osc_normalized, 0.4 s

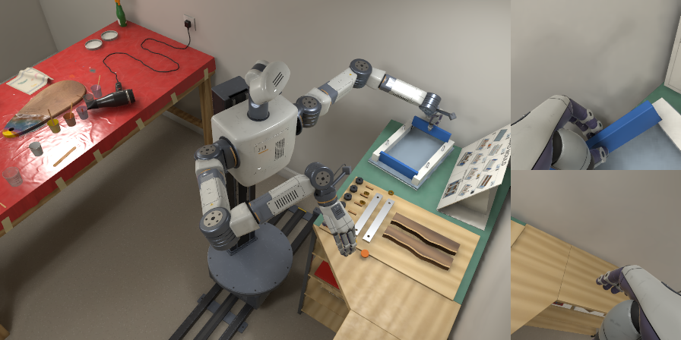R 551 -73 1160, 0 0 -100, 100 0 0, 96, tips 15 -12 123, 21 106 124, 4 106 125, -13 107 122, -28 104 102. L 295 823 935, 1 1 -100, 17 -99 -1, 7, tips 16 -35 124, 23 -57 125, 7 -57 125, -10 -43 56, -22 -42 51. Base. Camera 994 -742 2296, -53 41 -74, 61 80 1

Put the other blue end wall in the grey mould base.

[0.000, 0.000, 0.000, 0.000, 0.000, 0.000, -1.00, 0.000, 0.000, 0.000, 0.000, 0.000, 0.000, 0.000, 0.000, 0.000, 0.000, 0.000, 0.000, 0.000, 0.000, 0.000, 0.003, -0.002, -0.199, 0.000, 0.000, 0.000, 1.00, 0.000, 0.000, 0.000, 0.000, 0.000, 0.000, 0.000, 0.000, 0.000, 0.000, 0.000, 0.000, 0.000, 0.000, 0.000, 0.000, 0.000, 0.000]
